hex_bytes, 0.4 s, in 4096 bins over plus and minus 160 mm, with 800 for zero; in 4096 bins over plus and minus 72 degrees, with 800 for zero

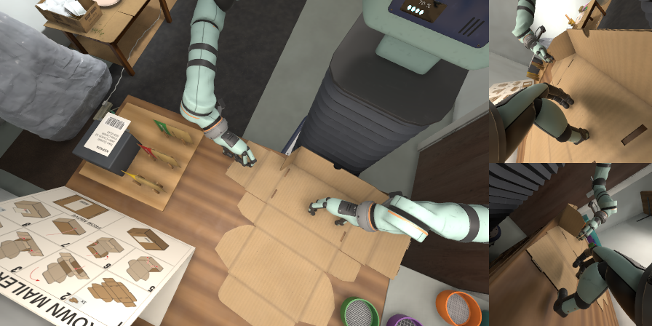R -25 645 234, 5 95 -30, 82 -21 -53, 30, tips 13 10 91, 13 68 91, 5 37 62. L 204 646 82, -13 97 -18, 87 2 -49, 52, tips 13 -7 104, 18 -71 106, 4 -72 105. Base. Camera 662, -2 94 34, 100 2 0

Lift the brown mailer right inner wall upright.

82987D8A38038097FDA278008008008008008008008008008008008008008008004718008008007FE7F47F3800800800800800800
